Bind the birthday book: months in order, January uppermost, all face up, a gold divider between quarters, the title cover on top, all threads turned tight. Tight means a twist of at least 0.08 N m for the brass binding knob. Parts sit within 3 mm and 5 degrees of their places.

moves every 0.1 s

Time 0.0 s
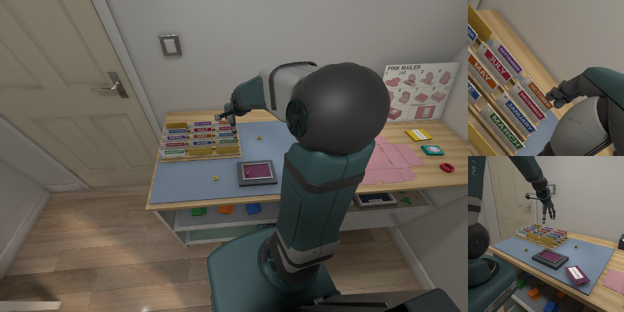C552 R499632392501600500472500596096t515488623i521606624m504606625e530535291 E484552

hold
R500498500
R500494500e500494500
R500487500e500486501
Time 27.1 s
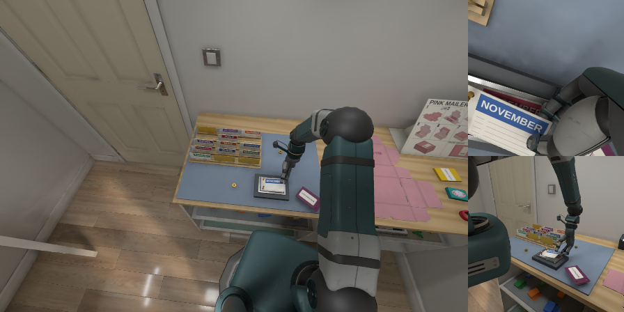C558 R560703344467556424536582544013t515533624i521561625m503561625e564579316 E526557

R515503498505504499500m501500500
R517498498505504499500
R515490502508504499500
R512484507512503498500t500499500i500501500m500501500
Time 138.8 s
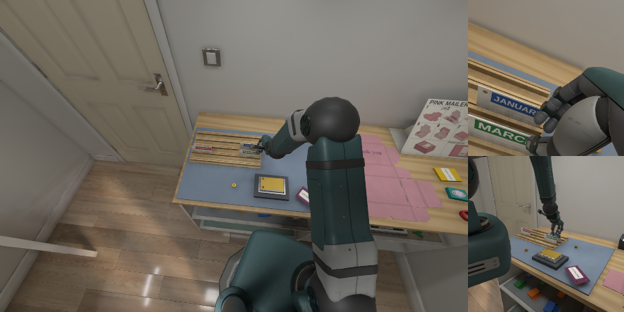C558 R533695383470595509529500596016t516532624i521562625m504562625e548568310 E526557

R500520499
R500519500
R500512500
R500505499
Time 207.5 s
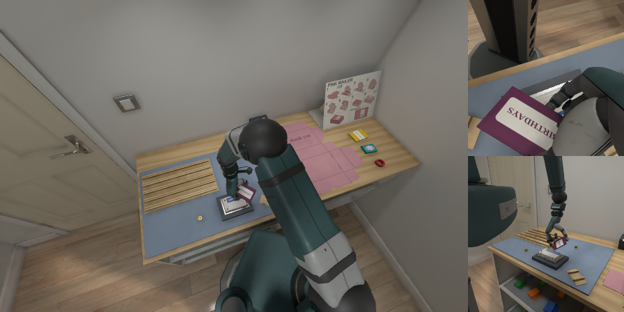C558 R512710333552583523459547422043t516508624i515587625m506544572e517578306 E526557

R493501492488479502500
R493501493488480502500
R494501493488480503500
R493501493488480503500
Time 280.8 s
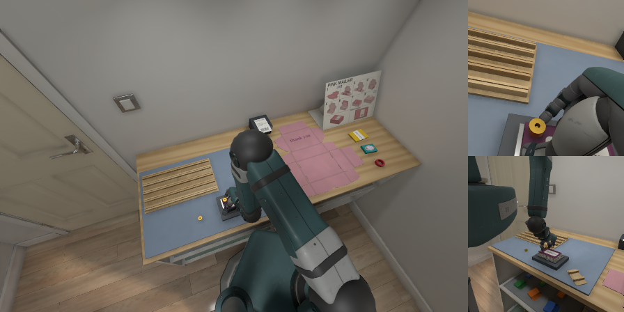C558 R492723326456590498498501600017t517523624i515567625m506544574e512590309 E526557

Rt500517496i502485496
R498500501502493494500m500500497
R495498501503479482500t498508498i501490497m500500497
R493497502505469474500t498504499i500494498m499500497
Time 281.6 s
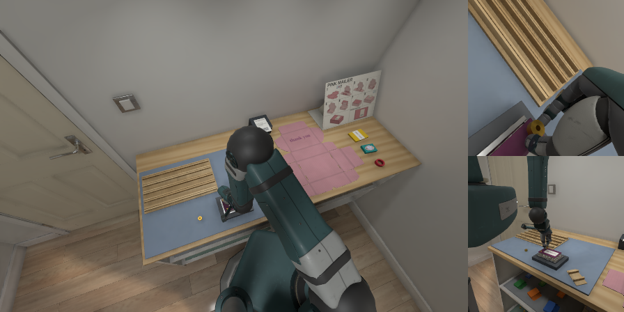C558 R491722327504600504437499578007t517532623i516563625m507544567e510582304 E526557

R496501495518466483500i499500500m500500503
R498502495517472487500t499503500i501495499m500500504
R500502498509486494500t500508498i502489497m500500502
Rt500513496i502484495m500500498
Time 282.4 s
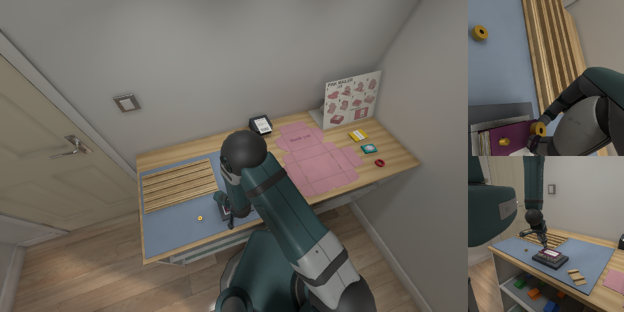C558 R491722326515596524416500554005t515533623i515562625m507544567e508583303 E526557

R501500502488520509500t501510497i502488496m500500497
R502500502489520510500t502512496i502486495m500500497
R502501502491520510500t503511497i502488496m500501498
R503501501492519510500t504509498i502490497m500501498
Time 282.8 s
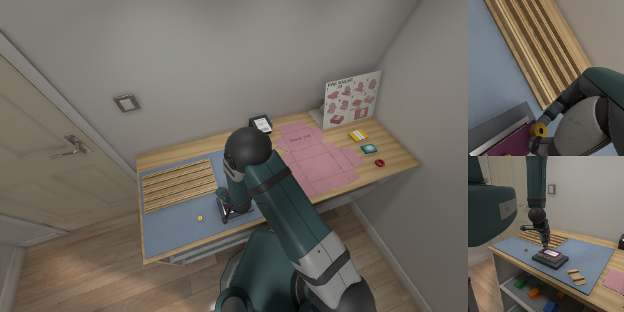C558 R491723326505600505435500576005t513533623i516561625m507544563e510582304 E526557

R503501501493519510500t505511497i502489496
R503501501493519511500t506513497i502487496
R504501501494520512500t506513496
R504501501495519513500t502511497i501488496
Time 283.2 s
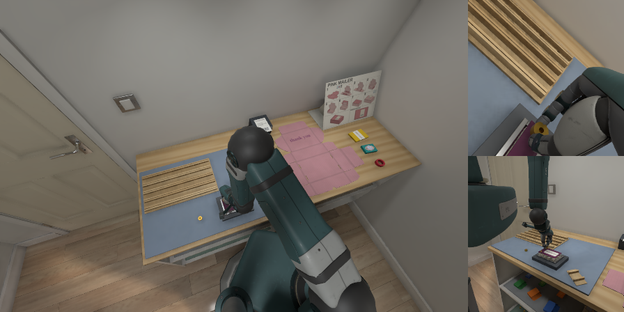C558 R491723326488599495460500592001t514536623i517558624m507545562e511583305 E526557

R504501500496519514500
R504501500497516511500
R504501500498508506500i502488496
hold
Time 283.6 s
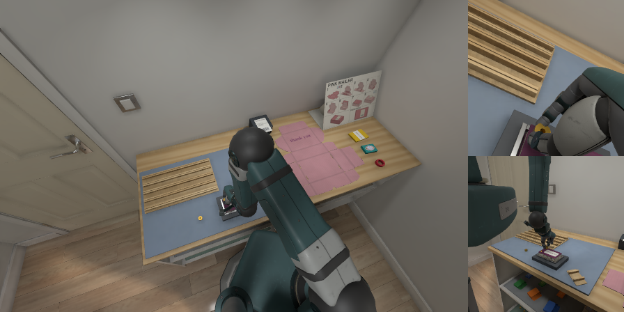C558 R491723326472596494480500598000t516537623i516557624m507545562e512585307 E526557

hold
Rt500511496
Rt500506498i501493498
Rt500501500i500499500
R502500500501494495500t500498500i500502500
R500500500504482486500t499496500i499504500
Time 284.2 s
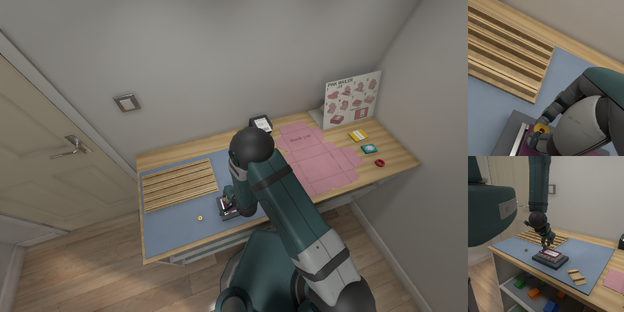C558 R491723327474596494477500597002t518535624i516559625m507545562e512585307 E526557

R498500499507473481500t498494500i499505500m500500502
R498500499509470481500t496492501i499506500m500499505
R497500498512469482500t495491501i499506500m500497506
R497500498514468483500t496492501m500498508
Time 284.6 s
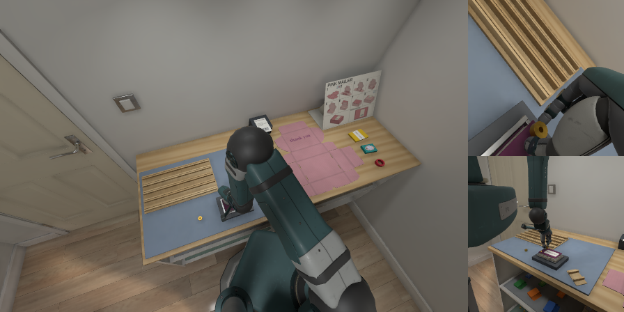C558 R491723326503600503439499579011t516528624i515565625m507544567e510582304 E526557

R497500497516469484500i500502500m499500506
R498501496518470486500m499501505
R499501496516476489500t500505500i500496500m500501503
R499501498509488494500t501506500
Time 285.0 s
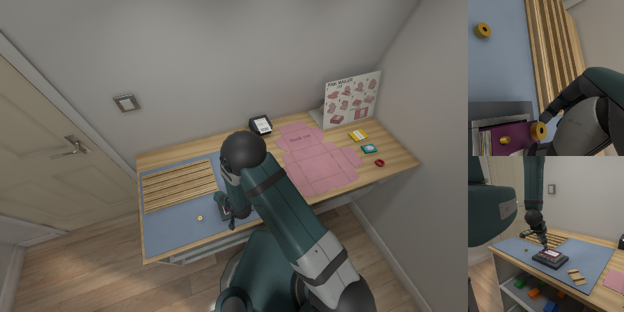C558 R491723326516593532411500546016t514524624i515567625m506543573e507584303 E526557

Rm500500501
R499500499500500500500t501505500i500496500
Rt502505500i501496500
R500501500t502505500i500501500
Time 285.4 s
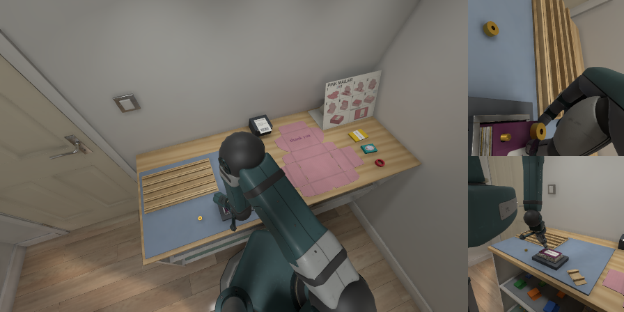C558 R491722326517592534410500543010t513529625i515563626m506543574e507584303 E526557

R500501500t502506500i500501500
Rt502506500
Rt502505499i501494499
Rt502510497i501488497m500500497
Rt503515494i503483494
Ri502484495m500500497
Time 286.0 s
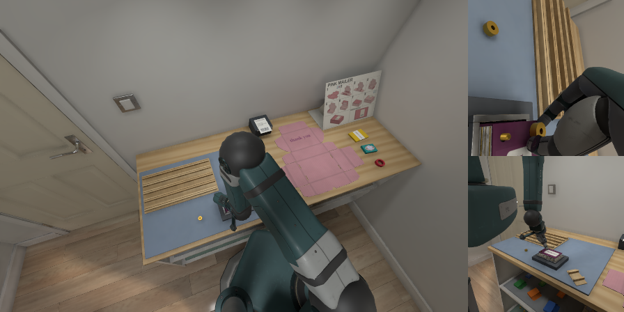C558 R491722326517592534410500543006t514532624i516562625m506544572e507584303 E526557

R500501500497504502500t503517495i503484495m500500497
R500500501491513506500t503516495m500500497
R500500502487520509500m500500497
R501500502486522510500
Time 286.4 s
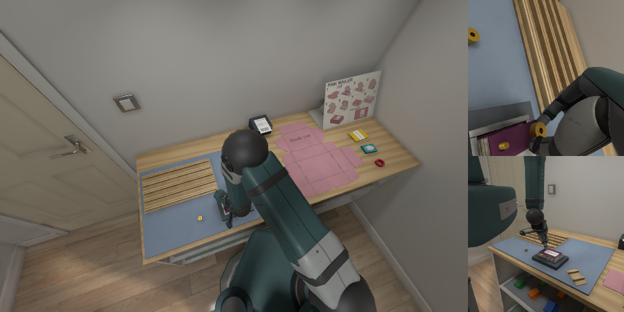C558 R491723326513597518421499561005t512533624i516561625m506544569e508583303 E526557

R502500502487522510500t506516495m500500497
R502501502489522511500
R502501502491522512500
R503501502491522512500m500500497
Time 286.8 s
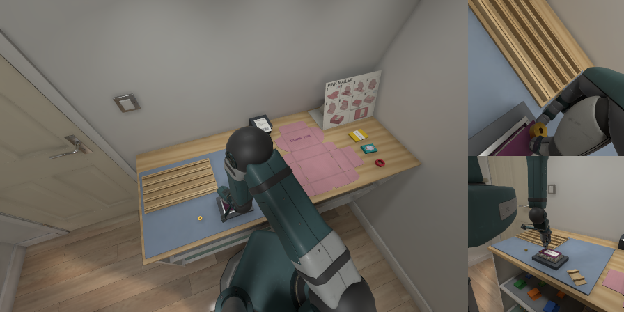C558 R491722327499600500444500583004t511534624i517561625m506544566e510582304 E526557

R503502501492522513500
R503502501493522514500
R504502500494522515500t509515496m500501498
R504502500496522516500t504512496
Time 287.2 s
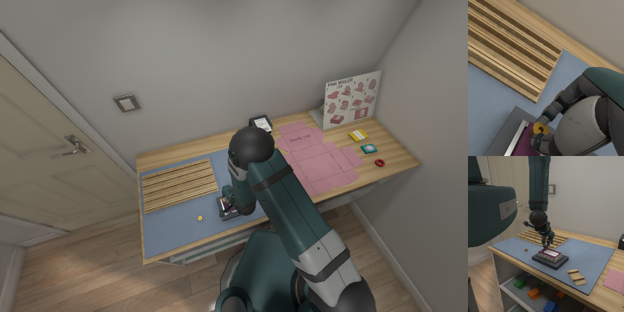C558 R491723326477597494474500597000t513537623i517558625m506544563e512584306 E526557

R504502500497517513500
R503501500498509507500
hold
hold
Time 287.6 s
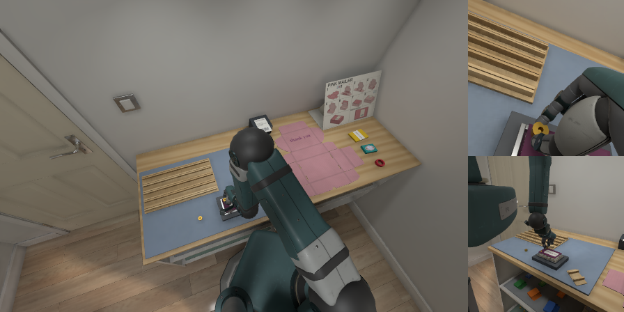C558 R491723326467594495486500599000t512537623i517559625m506545562e512586308 E526557

hold
hold
Rt505509497i501489496
Rt502503500i500496499m500500501
Rt500498500i500501500
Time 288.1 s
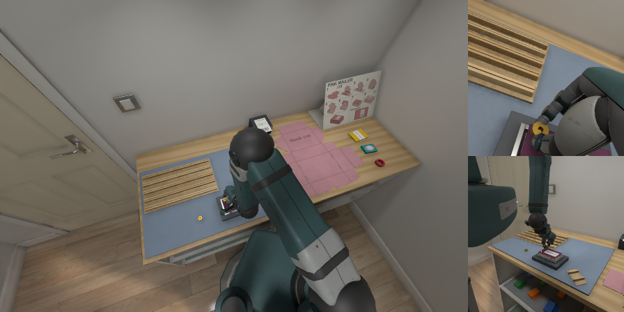C558 R491723326467594495486501599000t512537623i517559625m506545562e512586308 E526557

Rt500496500i500503500
Rt500495500i500505500
Rt502491501i499507500m500499504
Rt503490501m500500506
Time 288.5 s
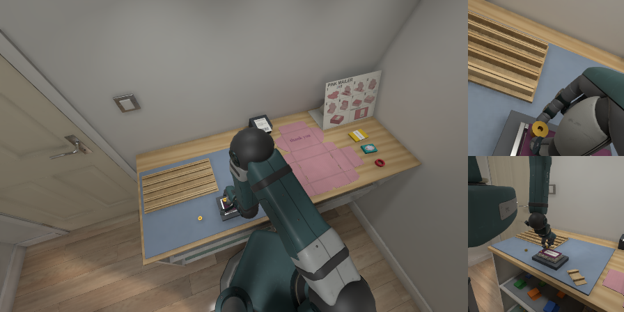C558 R492723326467594495486501599007t512532623i517564625m506544564e512586308 E526557

Rt504491501i499503500m500500506
Rt503494501i499501500m500500506
Rt502497501m500499505
Rt500500501m500499504
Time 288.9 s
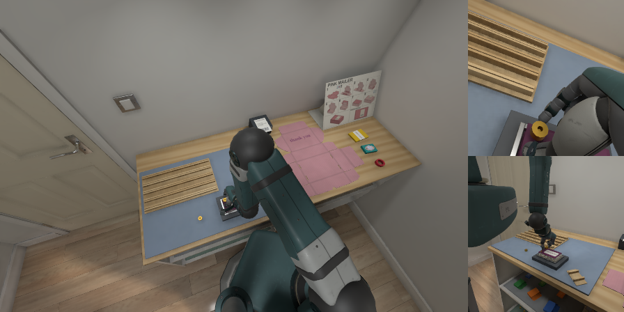C558 R492723326467594495486501599017t516524624i516567625m506544572e512586308 E526557

hold
Rt499502500
hold
hold
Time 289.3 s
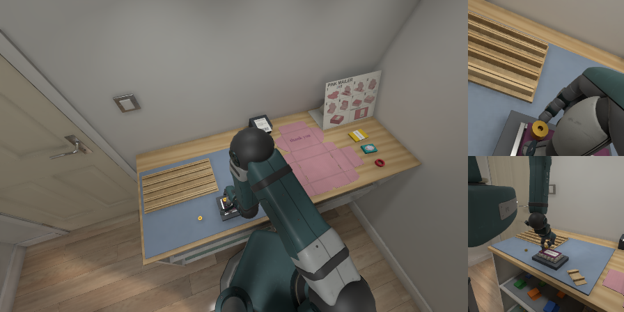C558 R492723326467594495486501599015t516525625i516567625m506543574e512586308 E526557

Rt499501500
Rt499502500i500499500
Rt499504499i500497499
Rt500508498i501493498m500500498
R499501501502491493500t499501500i499500500m500500501
R498499501505478483500
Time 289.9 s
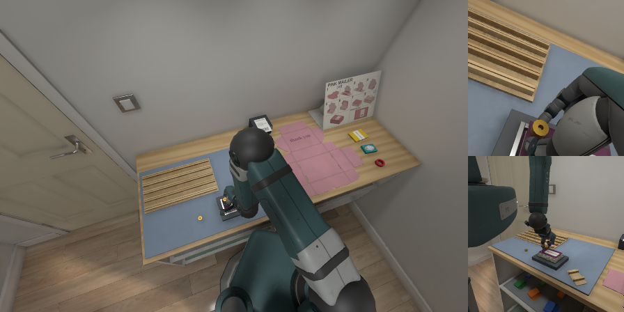C558 R492723326472596494481500598009t517530624i516563624m506543573e512586307 E526557

R497498500507471479500t497496501
R497499499509470480500
R497500498511470482500t498499500
R496500498513470484500
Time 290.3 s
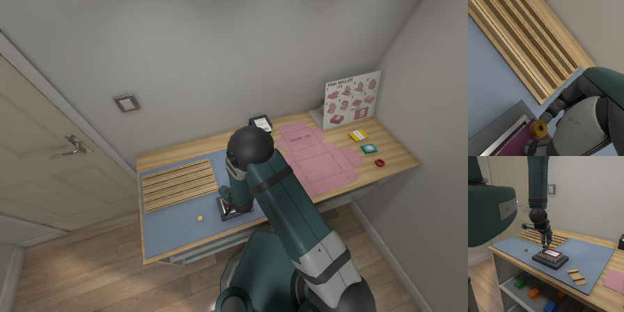C558 R492723326503600502440500580013t515527624i515567625m506543575e511582305 E526557

R497500497515470485500
R498501495517470486500t500503500i500499500
R498501496513479490500t500505500i500496500
R499501499506491496500t500505500
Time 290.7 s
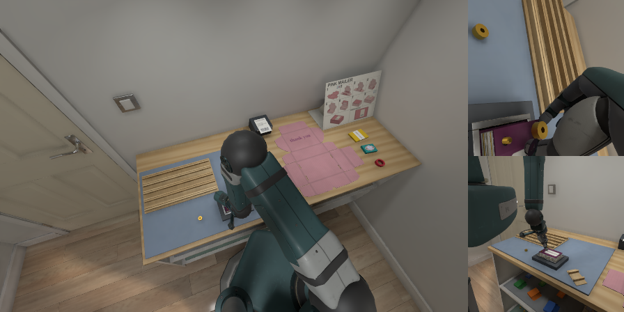C558 R491723326516595528413500550011t515529624i515566625m506543575e508583303 E526557

Rt500505500i500496500
Rt500505500i500496500
R500500499i500501500
Rt500501499i500498499
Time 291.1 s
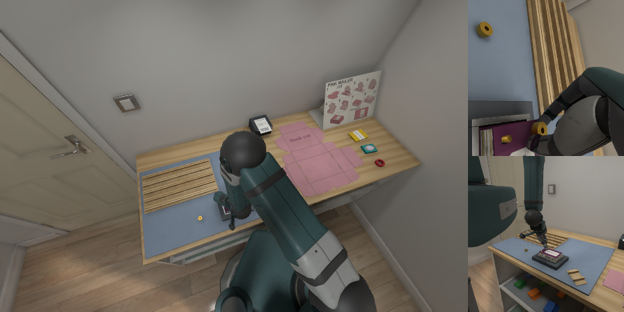C558 R491723326516594530412500548004t515534625i515562626m506543575e507584303 E526557

Rt501506498i501493498m500500498
Rt501507498i501491498m500500497
R501500501496506503500
R501500502491514506500t501507498i501493498m500500497
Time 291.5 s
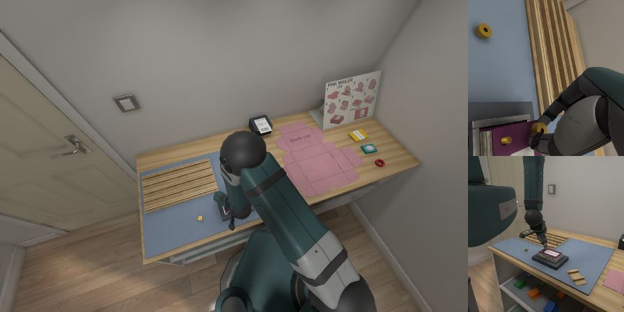C558 R491723326516595527414499551001t515536624i516560625m506543572e508583303 E526557

R502500503488518508500t501505498m500500497
R502500503489519509500t500506498i501492498m500500497
R503500503490520509500t500507498i501491497m500500497
R504500503491520510500t501509497i501489496m500500497
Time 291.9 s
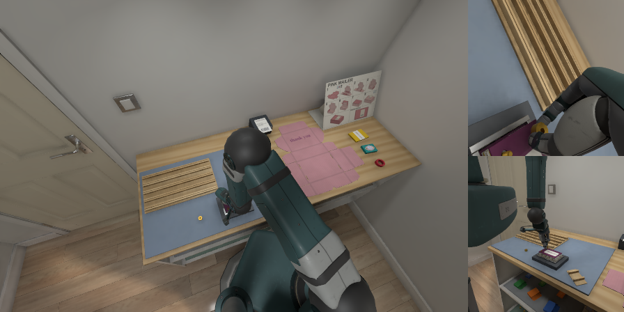C558 R491723326508599507432500573000t515537623i516560625m507544569e510582304 E526557

R503501502492519510500t502511496i502488496m500500497
R502502501493519511500t501508498i501492498m500500497
R503501501493519511500m500500497
R503501501494519512500t502509497i502490497m500500497
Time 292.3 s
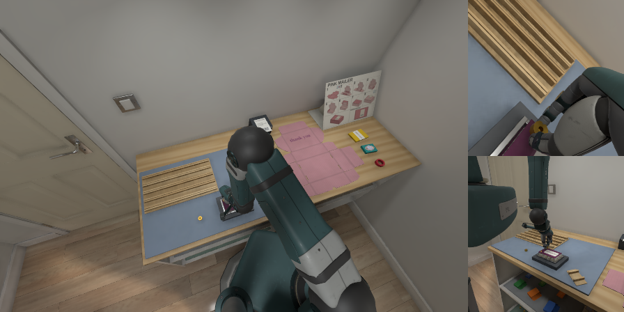C558 R492723326492600496456500590000t514537624i516559625m507544565e512583305 E526557

R503501501495519513500t502511496i502488496m500501498
R504501500496519514500t503513496i502487496m500501498
R504501500497513510500t503514496i502486495
R503501500499505504500
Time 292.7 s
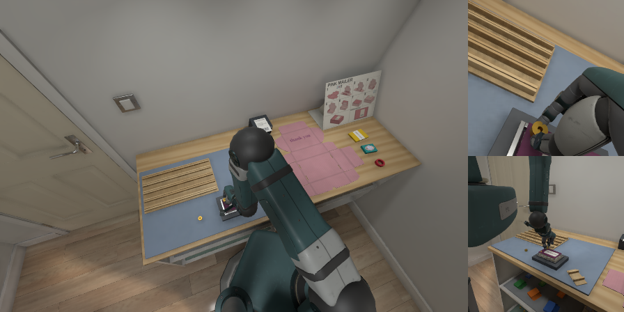C558 R492723326472596494480500598000t512537623i516559625m507545563e512585307 E526557

hold
Ri502486495
Rt504510496
hold
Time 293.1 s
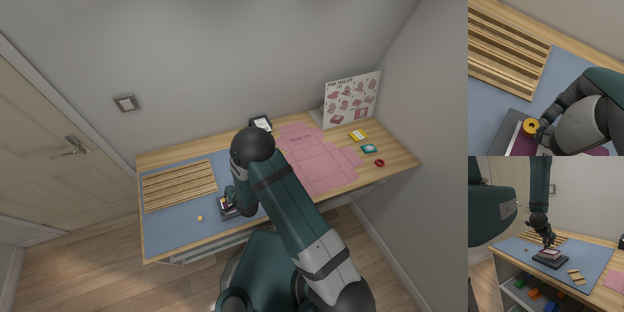C558 R492723327472596494481500598000t514545621i517552623m507545563e512585308 E526557

hold
R498501499
hold
Rt502505498i501494497
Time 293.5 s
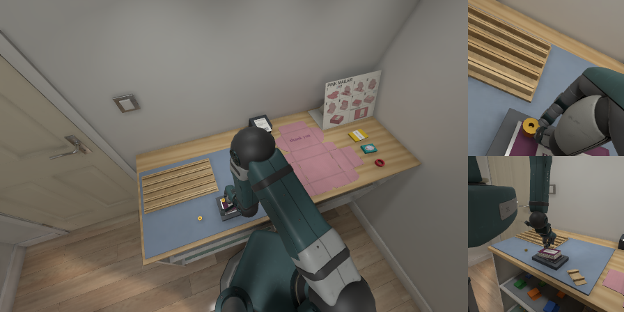C558 R492723327472596495481500598000t514545621i517552623m507545563e512585307 E526557

Rt502497501i500501500m500499503
Rt502486503i499512502m499500507
Rt501480503i498516502m499499510
Rt502478504i498518503
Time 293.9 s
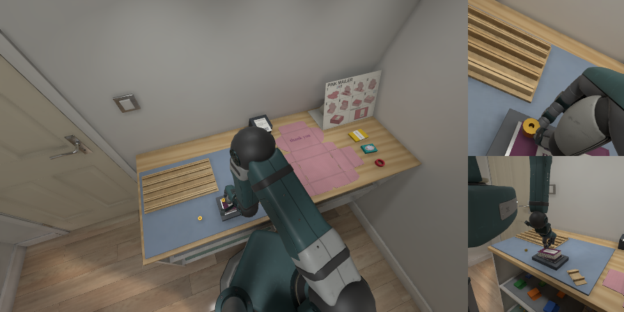C558 R492723327472596494481500598000t513540622i516557623m506544569e512585307 E526557

Rt503479503i498516502m500500505
Rt502486502i499506501
Rt502489501i500499500
R500502499500500500500m500500501
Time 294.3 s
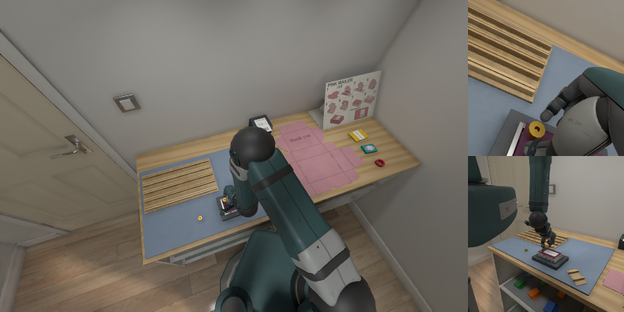C558 R492722327472596494481500598018t516525624i515571626m506544574e512585307 E526557

Rt499500500
Rt499508499i501495499m500500499
R501502500t499510499i501493499m500500497
R501498501t499501500i500501500m500500501
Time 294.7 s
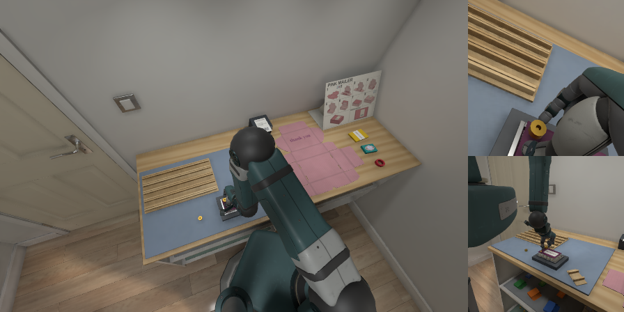C558 R492723326472596494481501598013t517527624i516566625m506544573e512585307 E526557

R500493502t498497501m500500501
R500487501t499494501i499505501
R498486498501498499500t499495500i499504500
R490491494501493497500t500497500i500503500
